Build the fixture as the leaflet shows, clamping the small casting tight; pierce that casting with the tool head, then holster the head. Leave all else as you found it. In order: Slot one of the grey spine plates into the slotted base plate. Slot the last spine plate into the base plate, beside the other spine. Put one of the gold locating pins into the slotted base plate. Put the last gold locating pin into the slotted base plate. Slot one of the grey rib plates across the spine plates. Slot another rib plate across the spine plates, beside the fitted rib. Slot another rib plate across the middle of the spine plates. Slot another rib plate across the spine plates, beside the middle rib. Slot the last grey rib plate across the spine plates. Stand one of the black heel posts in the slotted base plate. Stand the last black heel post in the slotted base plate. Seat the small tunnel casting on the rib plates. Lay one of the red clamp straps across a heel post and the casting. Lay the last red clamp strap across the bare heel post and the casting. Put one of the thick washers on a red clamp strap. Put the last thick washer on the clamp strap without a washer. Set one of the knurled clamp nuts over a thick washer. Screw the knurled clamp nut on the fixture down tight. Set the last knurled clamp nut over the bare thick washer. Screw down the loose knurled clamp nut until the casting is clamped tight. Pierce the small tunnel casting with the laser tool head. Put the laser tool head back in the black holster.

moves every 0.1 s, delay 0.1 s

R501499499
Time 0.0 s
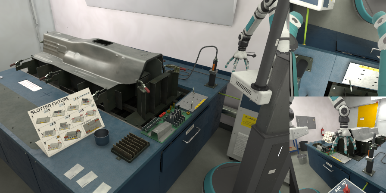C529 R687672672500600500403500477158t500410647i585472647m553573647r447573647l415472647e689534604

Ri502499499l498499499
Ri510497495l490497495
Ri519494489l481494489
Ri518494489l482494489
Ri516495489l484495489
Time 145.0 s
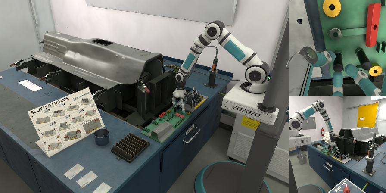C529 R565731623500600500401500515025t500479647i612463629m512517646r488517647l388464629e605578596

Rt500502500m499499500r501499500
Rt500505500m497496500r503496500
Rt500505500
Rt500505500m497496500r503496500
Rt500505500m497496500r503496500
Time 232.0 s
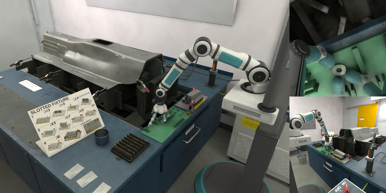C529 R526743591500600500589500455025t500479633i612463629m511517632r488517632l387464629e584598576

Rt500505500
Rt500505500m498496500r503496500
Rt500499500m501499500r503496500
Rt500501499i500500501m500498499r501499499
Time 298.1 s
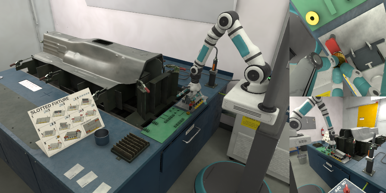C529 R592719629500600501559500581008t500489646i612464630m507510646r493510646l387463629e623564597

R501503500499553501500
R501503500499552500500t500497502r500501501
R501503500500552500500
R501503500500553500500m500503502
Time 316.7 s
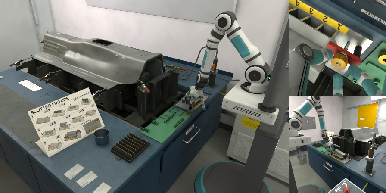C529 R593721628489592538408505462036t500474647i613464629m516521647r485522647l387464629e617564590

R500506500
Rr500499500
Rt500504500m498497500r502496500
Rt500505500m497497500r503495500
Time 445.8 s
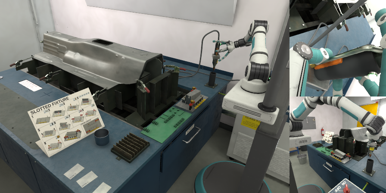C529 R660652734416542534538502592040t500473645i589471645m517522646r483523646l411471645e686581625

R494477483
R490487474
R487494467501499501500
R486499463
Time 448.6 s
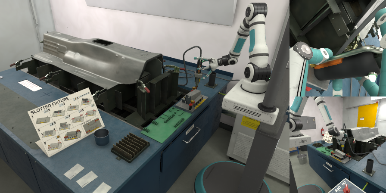C529 R608670667416541534538501592040t500473645i589471645m517522646r483523646l411471645e663553599

hold
hold
hold
R501499499
R501501499
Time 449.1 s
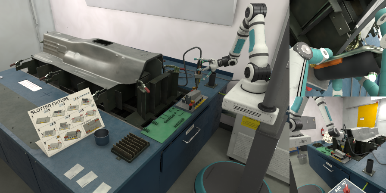C529 R608671667416541534538501593040t500473646i589471645m517522646r483523646l411471645e663554600

R501502499
R500501498t499530481r510477487
R500501498
R501501498
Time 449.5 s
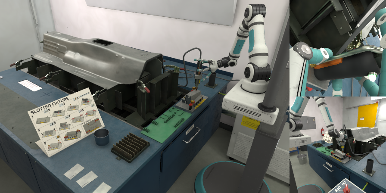C529 R608673667416541534538501593040t500473646i589471645m516522646r483523646l411471645e663555602

R501500499
hold
hold
hold
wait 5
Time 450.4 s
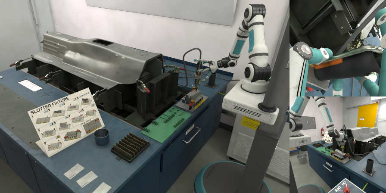C529 R608673667415541534538502593040t500473646i589471645m517522646r483523645l411471645e663555602

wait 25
Rt499530481m493475486r508477488
hold
hold
R501493499
R501487499
R501483499501500501500
R501483498
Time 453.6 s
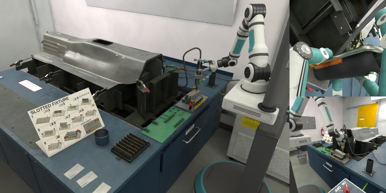C529 R608672667416542534538502592040t500473646i589471645m517522646r482523645l411471645e663554600

R501488499
hold
hold
hold
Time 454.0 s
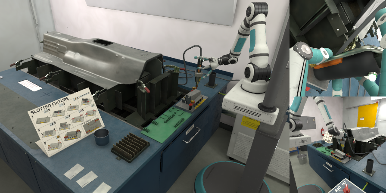C529 R608668667416541534538501592040t500473646i589471645m517522646r482523645l411471645e663552597

R501497498
hold
R501496498
R501490499
R502484500
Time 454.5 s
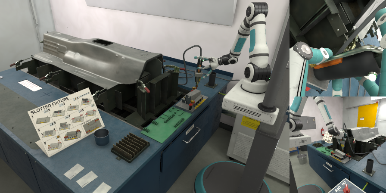C529 R608667667416541534538501592040t500473646i589471645m517522646r482523645l411471645e663552597

R508480503
R516480507
R525482514
R531486518
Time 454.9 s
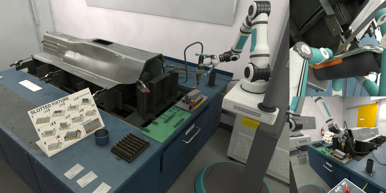C529 R613660670416541534538501592040t500473646i589471645m516522646r482522645l411471645e665549592

R534487520
R535487520
R534487521
R532488523t499530480m494475487r510478488
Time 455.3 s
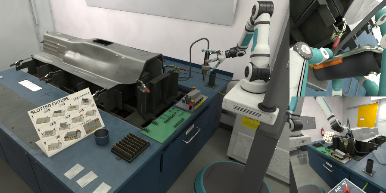C529 R625656678416541534538501592040t500473646i589471645m516522646r482522645l411471645e670550593

R529489525t499530480
R527490526t499530480
R524491528t499530481
R523491530t499530481
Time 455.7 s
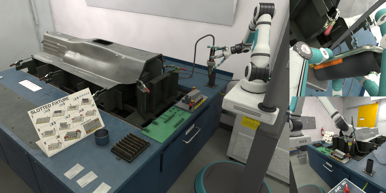C529 R639652691416541534538501592040t500473645i589471645m517522646r482523645l411471645e676555600

R520492533
R519493534t499530481
R517494535t499530480
R517494535t499530481
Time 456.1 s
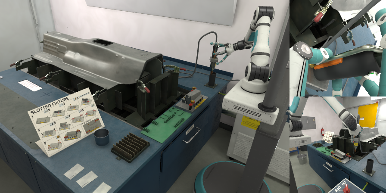C529 R648650706415541534538501593040t500473645i589471645m517522646r482523645l411471645e680562609

R517494536t499530481
R517493536t499530481
R518493536t499530481
R517494534t499530480
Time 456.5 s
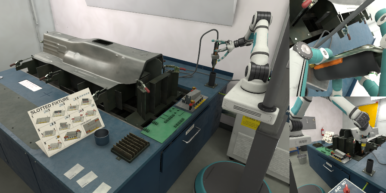C529 R655649722415541534538502593040t500473645i589471645m517522646r482523645l411471645e683572618

R514500529t499530481
R511505522t499530481
R507513512t499530481
R503519504t499530481
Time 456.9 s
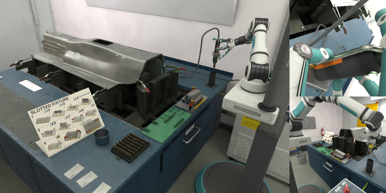C529 R660652735415541534538501593040t500473645i589471645m517522646r483523645l411471645e686582626

R501524500t499530481
R501525498t499530481
R501525498t499530481
R500522498t499530481
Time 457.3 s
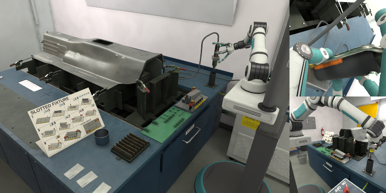C529 R661663735415541534538501593040t500473645i589471645m517522646r483523645l411471645e687588629

R500519498t499530481
R500515498t499530481
R501513498t499530481
R501510498t499530481
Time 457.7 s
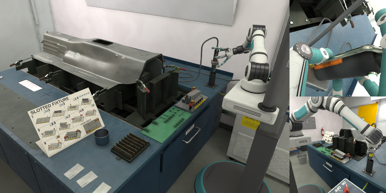C529 R660672736415541534538501593040t500473645i589471645m517522646r483523645l411471645e688592631

Rt499530481
R501498498t499530481
Rt499530481
R500497498t499530481
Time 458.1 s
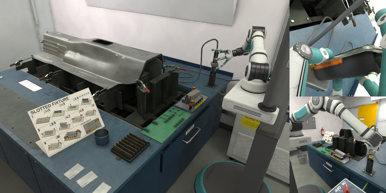C529 R661675736415541534538501592040t500473645i589471645m517522646r483523645l411471645e688594632

R500497498t499530481
Rt499530481
Rt499530481
Rt499530481
Rt499530481
Rt499530481
Rt499530481
Rt499530481r509477488
Rt499530481
Rt499530481
R500498497t499530481
R500500497500501500500t499530481
R500503497t499530481
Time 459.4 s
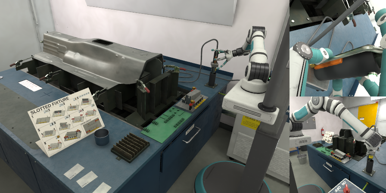C529 R660676735416541534538501592040t500473645i589471645m517522646r483523645l411471645e688594632

R501505498501500500500t499530481
R501506498t499530481
R501505498500500500500t499530481
R500502498t499530481
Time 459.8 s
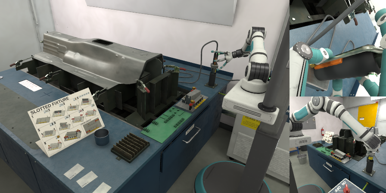C529 R661680735416542535539501592040t500473645i589471645m517522646r483523645l411471645e688595632

R500499498t499530481
Rt499530481
Rt499530481
Rt499530481
R501498498t499530481
R501500499t499530481
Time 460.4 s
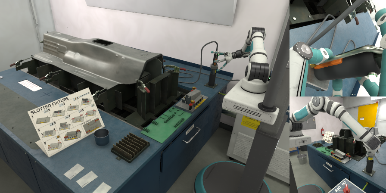C529 R660680735416542535539501592040t500473645i589471645m517522646r483523646l411471645e688596632

R501501499t499530481
R500502498t499530481
R500503498t499530481
hold
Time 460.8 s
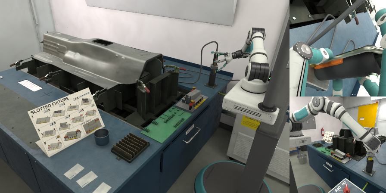C529 R661681735416541535539501592040t500473645i589471645m517522646r483523645l411471645e689596633

hold
R499498498
R499494498
R499489498
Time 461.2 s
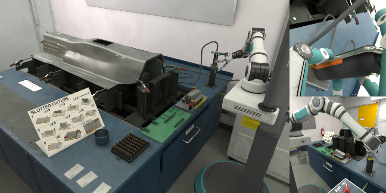C529 R661681735416542535539501592040t500473645i589471645m517522646r483523646l411471645e689596633

R500484498
R501483498
R501486498
R501490499
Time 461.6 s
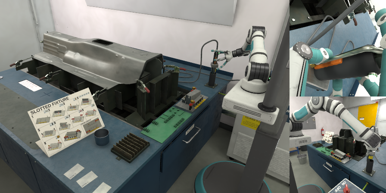C529 R660676735416542535539501592040t500473645i589471645m517522646r483523646l411471645e688593631

hold
hold
R500497498
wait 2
R501499498
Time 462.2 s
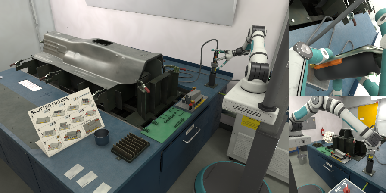C529 R660675735416542535539501592040t500473645i589471645m517522646r483523646l411471645e688593631

R502502499501501500500
R502505499
R501505498
R500505498
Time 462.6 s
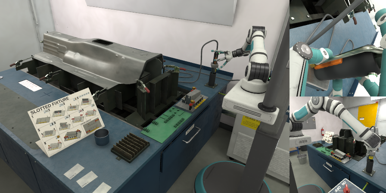C529 R661678735417542536540500592040t500473645i589471645m517522646r483523646l411471645e688593632

R500504498
R500502498
hold
hold
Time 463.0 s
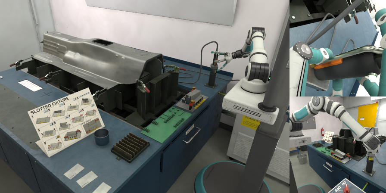C529 R661680735417542536540500592040t500473645i589471645m517522646r483523646l411471645e688595632

R501498498
R501500498
R501502498t499530481m493476487
R500501499
R500500498
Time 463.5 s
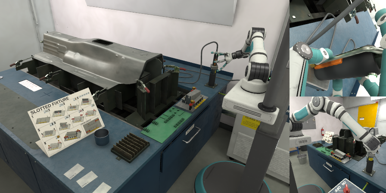C529 R661681735417542536540500592040t500473645i589471645m517522646r483523646l411471645e689596633

hold
hold
hold
R500499498500505501500
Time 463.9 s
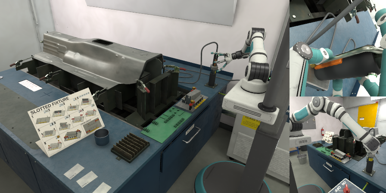C529 R661682735417542536540500592040t500473645i589471645m517522646r483523646l411471645e689596633

R500502497500511501500
R499504496500517500500
R498507496500522500500
R498508496500524501500
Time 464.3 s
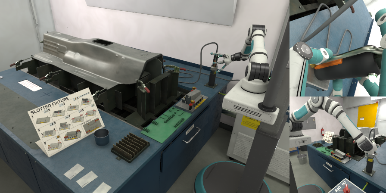C529 R661685735427541555560500580040t500473645i589471645m517522646r483523646l411471645e686588630

R498509496499524501500t499530480r509476487
R498508496499523500500t499530480
R498508496500520500500t499530481
R499508497500512500500
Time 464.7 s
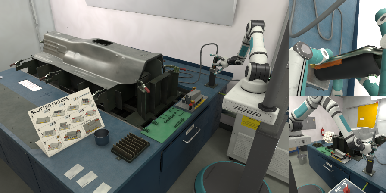C529 R661689735447542574581500558040t500473645i589471645m517522646r483523646l411471645e681583628

R500508498
R500506499
R499505498
R499502498t499529482
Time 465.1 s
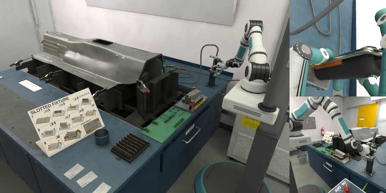C529 R661693735452542577585500553040t500473645i589471645m517522646r483523646l411471645e679583628

hold
hold
R499499499t499516493m495488495r505487495
Rt500501500m500499500r500499500
Rt500499500m501500500r500501500
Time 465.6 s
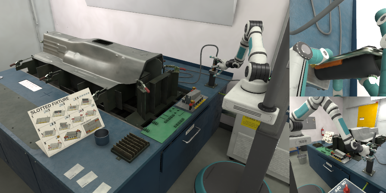C529 R661693735452542577585500553041t500473645i589471645m517523646r483524646l411471645e679584629

Rm501500500
Rt500500499r500500499
Rt500500499i502500499m501499499r499499499l498499499
Rt500496499i503499499m504502499r497502499l497499499
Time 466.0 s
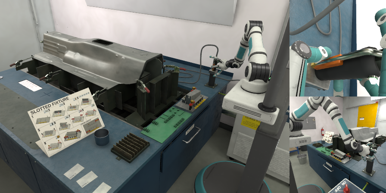C529 R661693735452542577585500553046t500470646i589471645m518526647r482527646l411471645e679584629

Rt500491501i513496493m506507500r494506500l487496493
Rt500489501i516495490m506508500r492508500l484495490
Ri515495490r493507500l485495490
Ri511497492m502503500r497503500l489496492
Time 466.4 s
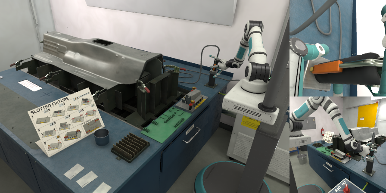C529 R660694735452542577585500553064t500461646i602467637m524531646r476533646l398467638e679584629

Ri507498494r500500501l493497494
R502498496i504499496r502499501l496498496
R504495492
R508491486i502499498
